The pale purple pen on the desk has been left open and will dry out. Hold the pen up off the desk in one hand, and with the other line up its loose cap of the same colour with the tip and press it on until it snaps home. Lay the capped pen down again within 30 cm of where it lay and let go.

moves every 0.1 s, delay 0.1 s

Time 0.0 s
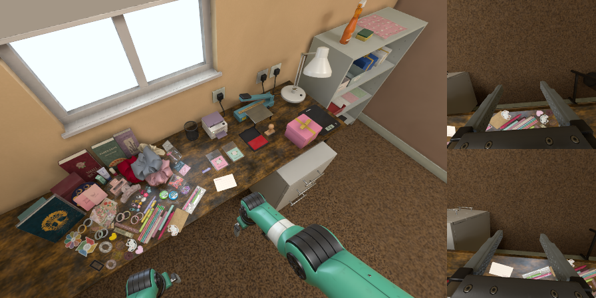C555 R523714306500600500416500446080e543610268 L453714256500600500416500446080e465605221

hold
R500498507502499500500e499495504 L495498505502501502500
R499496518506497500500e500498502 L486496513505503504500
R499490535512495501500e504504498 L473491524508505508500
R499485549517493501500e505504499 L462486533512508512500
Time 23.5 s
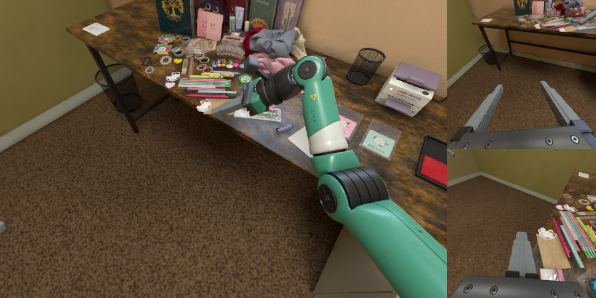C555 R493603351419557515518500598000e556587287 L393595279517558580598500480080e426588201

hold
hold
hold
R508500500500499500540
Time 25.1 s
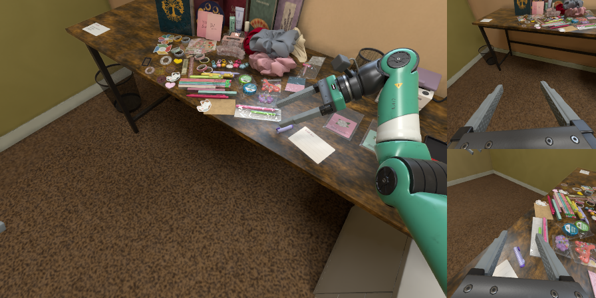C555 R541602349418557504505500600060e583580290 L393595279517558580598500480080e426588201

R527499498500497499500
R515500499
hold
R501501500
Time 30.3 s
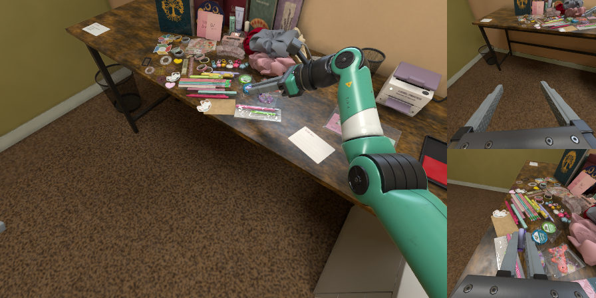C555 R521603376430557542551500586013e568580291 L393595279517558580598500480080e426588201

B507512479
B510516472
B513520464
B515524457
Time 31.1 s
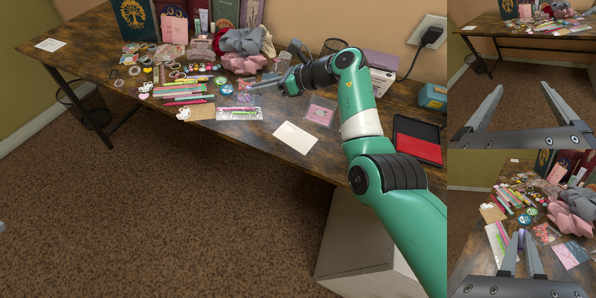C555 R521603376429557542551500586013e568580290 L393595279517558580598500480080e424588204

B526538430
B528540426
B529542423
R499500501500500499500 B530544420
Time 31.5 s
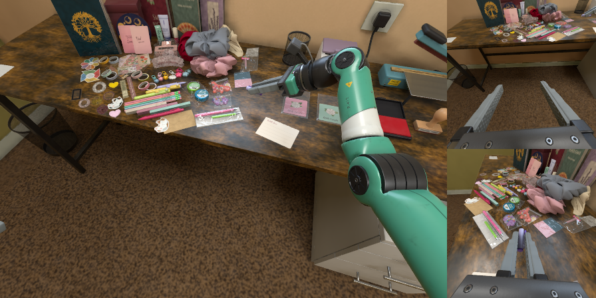C555 R521603376429557542551500586013e568581290 L393595279517558580598500480080e424588204

B531545417
B531546416
B532546415
B532546415
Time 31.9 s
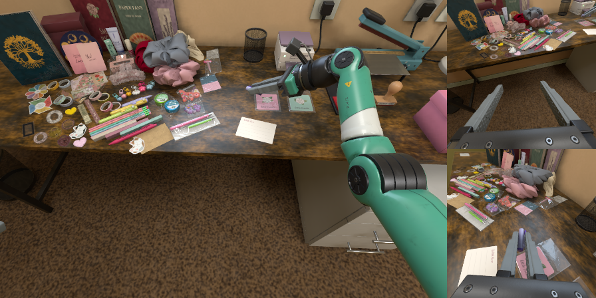C555 R521603376430558542551500586013e568580290 L393595279517558580598500479080e424588204

B532546416
B531545417
B531544418
R501500500 B530543420
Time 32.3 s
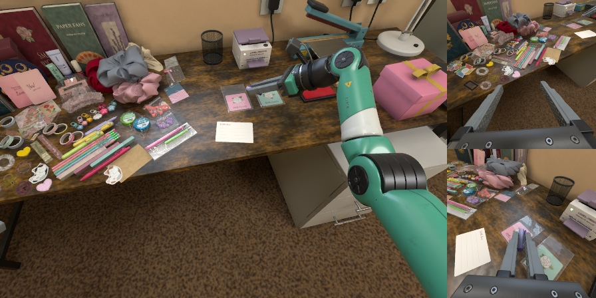C555 R521603376430558542551500586013e568580290 L393595279517558580598500479080e424588204

B528542424
B526540428
B525537432
B524534436
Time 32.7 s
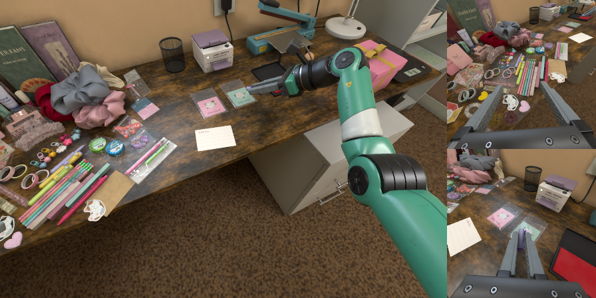C555 R521603376430558542551500586013e568581290 L393595279517558580598500479080e424588204

B521532442
B519529448
B517526454
B514522460
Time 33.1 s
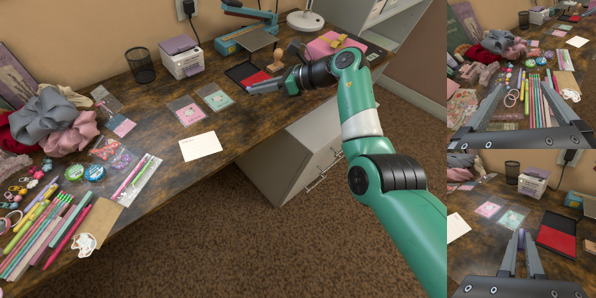C555 R521603376430558542551500586013e568581291 L393595279517558580598500480080e425588203

B511519466
R501500500 B509515474
B506511481
B504506489
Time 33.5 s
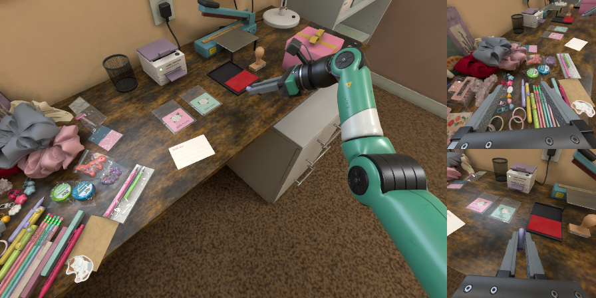C555 R521603376430558542551500586013e568581291 L393595279517558580598500480080e426588202

hold
hold
hold
hold
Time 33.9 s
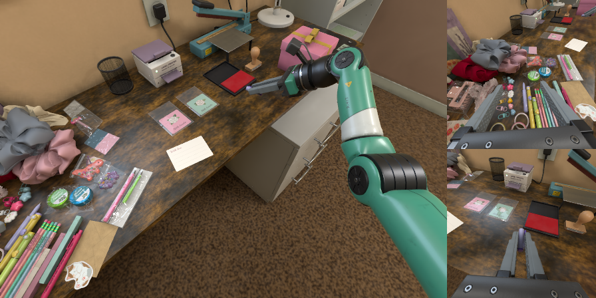C555 R521603376430558542551500586013e567580291 L393595279517558580598500480080e426588201

hold
hold
L500501501500500500460
L502504508500500500460
L505509517500500500460
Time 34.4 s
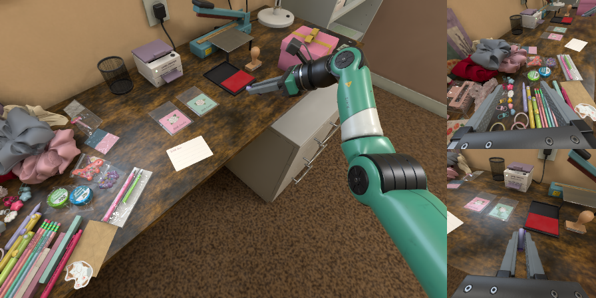C555 R521603376430558542551500586013e568580291 L393595279517558580598500480079e426588201

L508518528500500500460
L509527534500500500460
L508534532500500500470
L506536525
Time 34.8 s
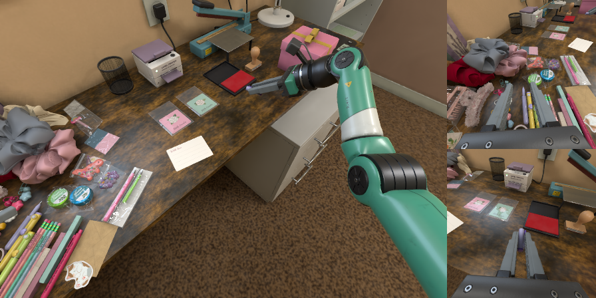C555 R521603376430558542551500586013e567580291 L396602290517558580598500479023e430588206

L503532514
L502525507
L501516502
L500510501
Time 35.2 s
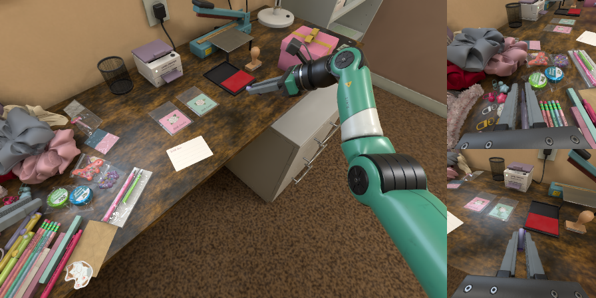C555 R521603376430558542551500586013e568580291 L397613295517558580598500479014e432590208

L499505500
hold
L500500500
hold
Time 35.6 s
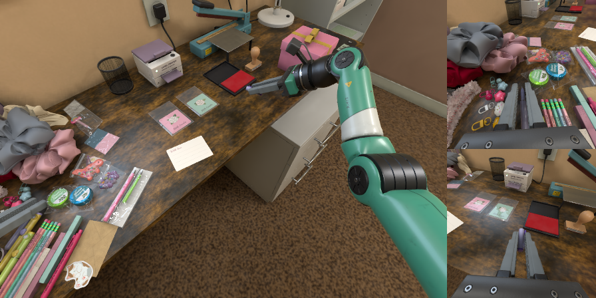C555 R521603376430558542551500586013e568580291 L397615295517558580598500479014e432590207

hold
hold
L501500500500500500486
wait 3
L499500500
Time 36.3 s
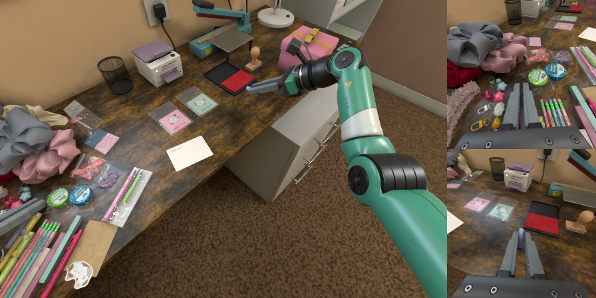C555 R521603376430558542551500586013e568580291 L398615295517558580598500479005e432590207

L498499501
L497498502
L494498503
L492500503
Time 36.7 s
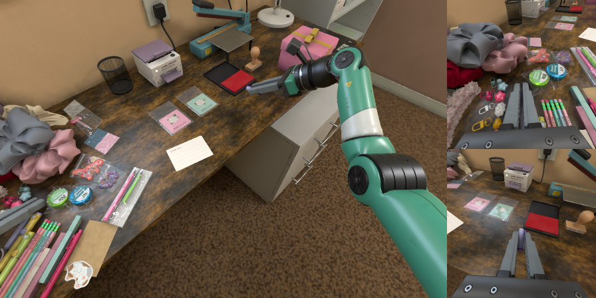C555 R521603376430558542551500586013e568580291 L397615295517558580598500479005e431588208

L491501503
L494501502
L496501501
L499501500500500500510
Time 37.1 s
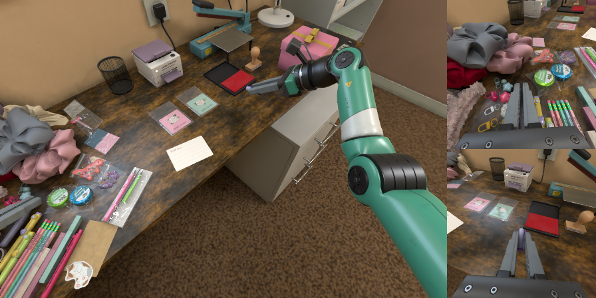C555 R521603376430558542551500586013e568580291 L394615296517558580598500479005e430584209

L500500500500500500508
L500500500
hold
L500499500500500500504
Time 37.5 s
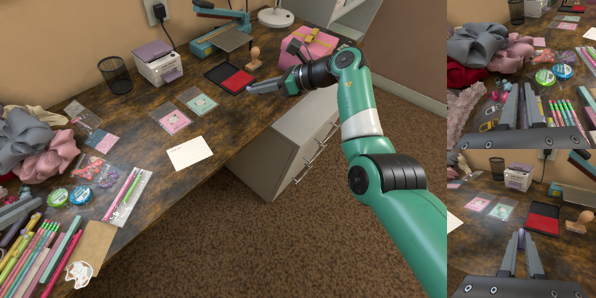C555 R521603376430558542551500586013e568580291 L394615296517558580598500479013e430584209

L500496498
L499493496
L498492490
L497492484
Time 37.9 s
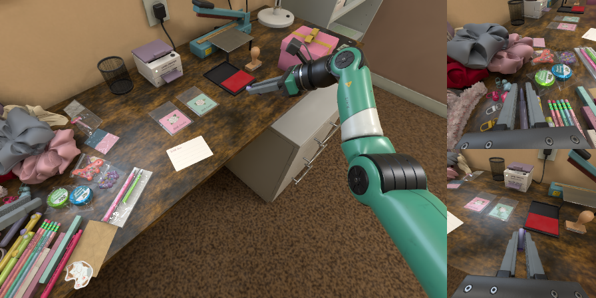C555 R521603376430558542551500586013e568580291 L394614295517558580598500479017e429585208

L496495480
L496499478
L496504479
L497507480
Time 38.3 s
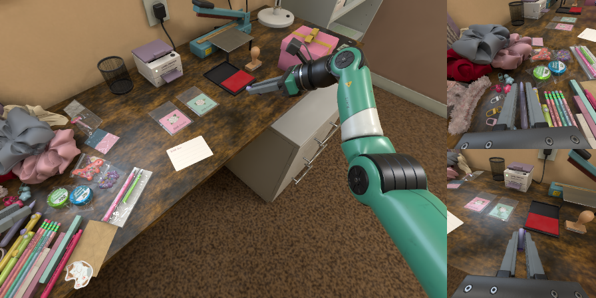C555 R521603376430558542551500586013e568580291 L392612288517558580598500480017e429590203

L498509485
L498509490
L499506496
hold
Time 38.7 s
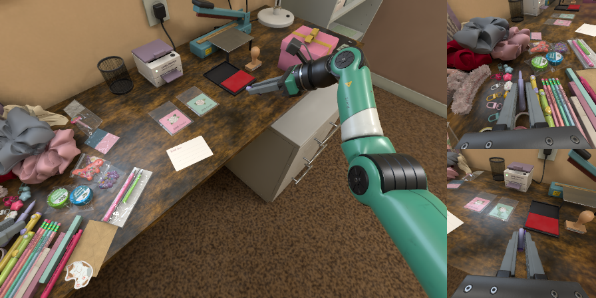C555 R521603376430558542551500586013e567580291 L391615283517557580598500479017e429593201

hold
L500500500500500500483
hold
hold
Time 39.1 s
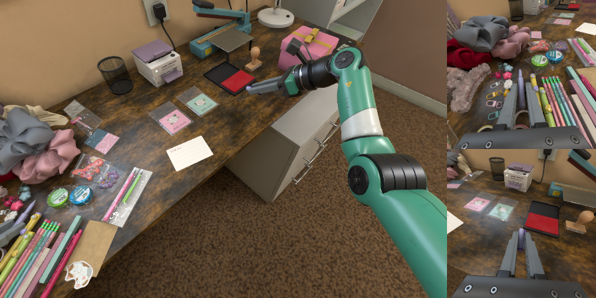C555 R521603376430558542551500586013e568580291 L391615283517557580598500479011e429593201

hold
R499500499
R495499495501497500500 L501495504
R488499489502494500500 L503488508
R479498480503489500500 L507481514500501500500
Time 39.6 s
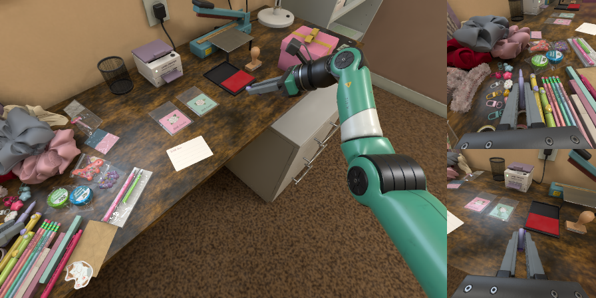C555 R520603375429557541550499587013e567582291 L392614284517557580598500479011e429592202

R471497473504485500500 L511476518501503501500
R463497465506482500500 L518475521502507503500
R458497460506480501500 L524475522503512504500
R454497455506479501500 L530479521504516505500
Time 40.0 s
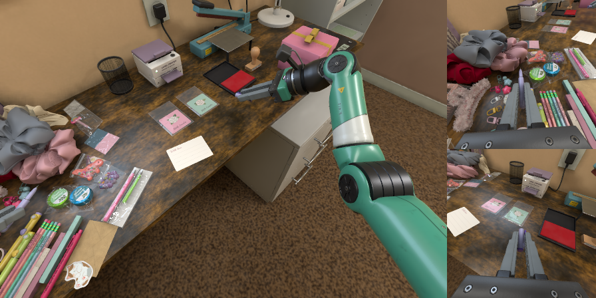C555 R509602364423555531533493594013e562587288 L397606290520557580596502474011e429587207

R452496454506479501500 L533482520505517506500
R452496454506479500500 L536486518505517506500
R452496454506479500500 L539488517504517506500
R453496455506479501500 L541492515504517506500
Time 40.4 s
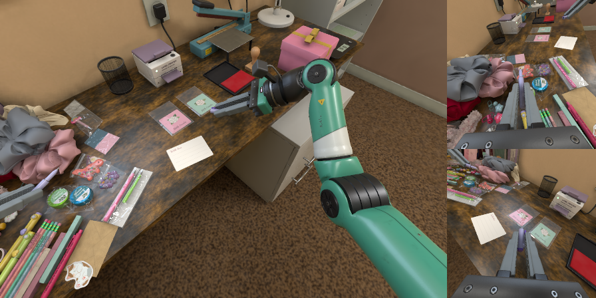C555 R492600348417553514507486599013e554591285 L409600298533554577588511455011e431582212

R454496456506479501500 L541494514504517506500
R457497458506479500500 L541496512504517506500
R459497460506479500500 L540498511504517506500
R462497464506479500500 L538500510504517506500
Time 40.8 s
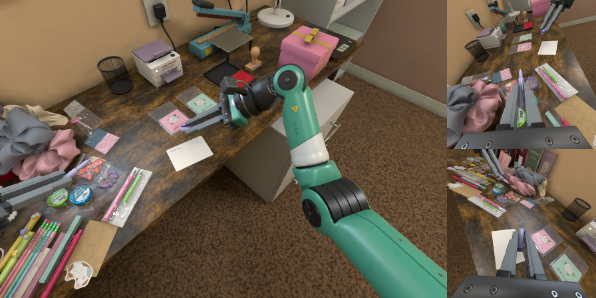C555 R475599331415553495481478596013e545590283 L424597303545554571575521437011e436581217

R465498468506479501500 L536501508504517505500
R471498474506480501500 L531501505504515505500
R477498479506483500500 L525501503504514505500
R483499485504487500500 L520501502503510504500
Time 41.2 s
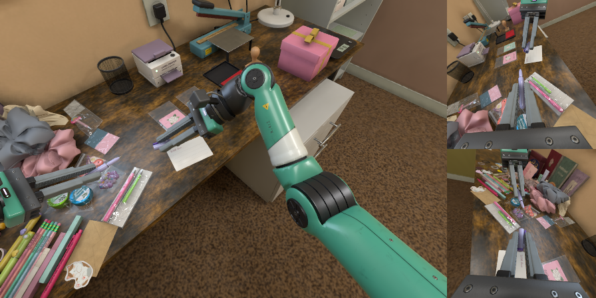C555 R462598320418553477457470585013e538582284 L437598305555554564559529425011e439578221

R487499489503492500500 L515501501501507502500
R493500494501496500500 L509501501500504501500
L504500500
hold
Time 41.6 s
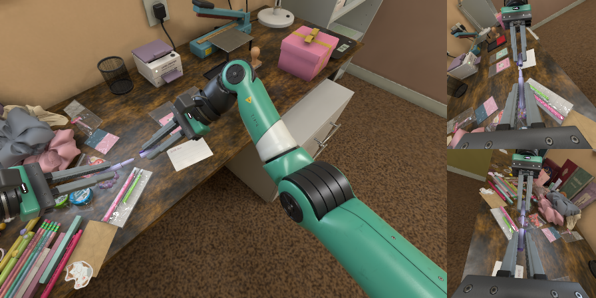C555 R458598316421554471449468580013e535577284 L442598306559554560551532420011e440577222

hold
hold
R499500499
R497500499
R494500497
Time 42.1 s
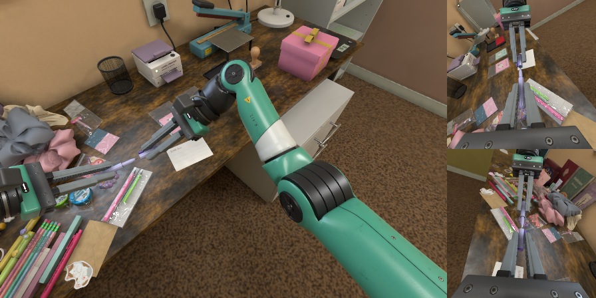C555 R458598316421554471449468580013e535578283 L442598306559554560551532420011e440577222

R492500496
R491500495
R491500494
R490500494
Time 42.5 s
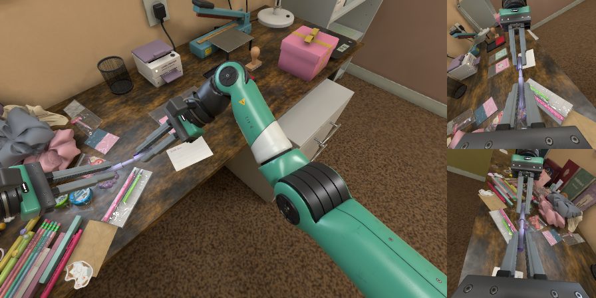C555 R454598314421554471449468580013e533577282 L442598306559554560551532420011e440577222

R490500494
R491500494
R492500494
R493500495
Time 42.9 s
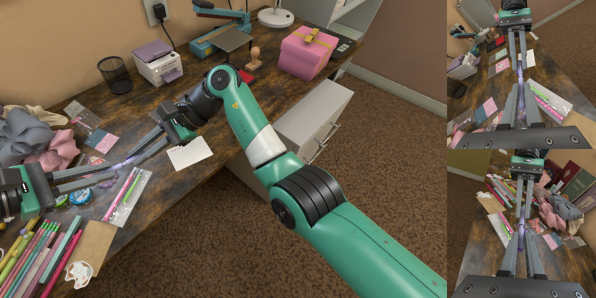C555 R451598312421554471449468580013e531578281 L442598306559554560551532420011e440577222

R495500497
hold
R499500500
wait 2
R497500498 L503500502
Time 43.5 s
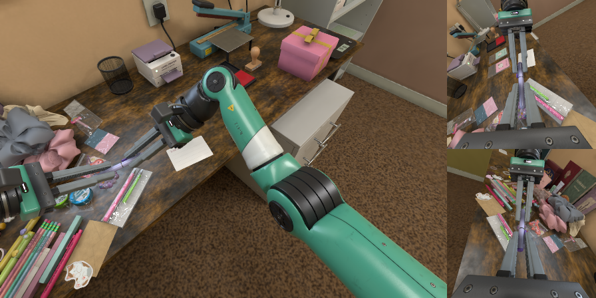C555 R450598311421554471449468580013e531578281 L442598306559555560551532420011e440577222

R495500497500500501500 L505500503501500499500
R492500495 L508499505
R490500492499499502500 L511499506501501498500
R488500491 L514499507
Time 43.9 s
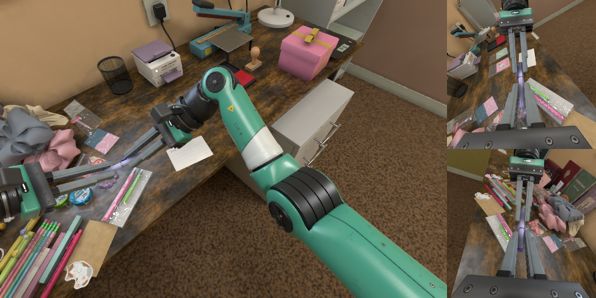C555 R449598312421554472449468580013e530578281 L442598306558555560552532421011e440577222

R487500489 L515500508502502497500
R487500489498498502500 L516499508
hold
hold
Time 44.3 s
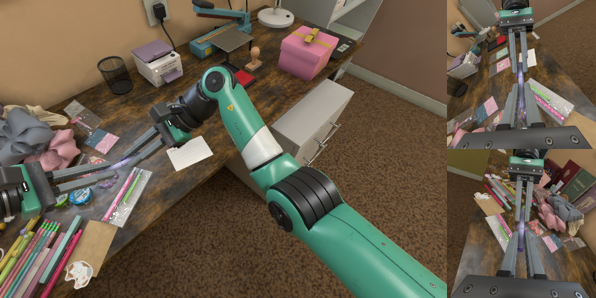C555 R449598312421554472449468580013e530577281 L442598306557555561552532421011e440577222

hold
R489501490 L514500506
R491501491499498502500 L512500504
R494501494499499501500 L508500502501502498500
R497501496500499501500 L505500501501502499500
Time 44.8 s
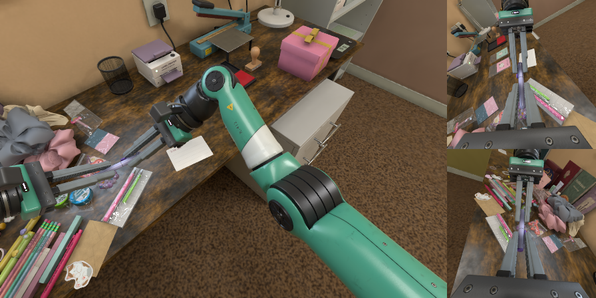C555 R449598311421554471449468580013e530577281 L442598306558554561552532421011e440577222

R500501498500500500500 L502500500500501500500
R501501500 L500501499
R501501501 L499500499
R501501501
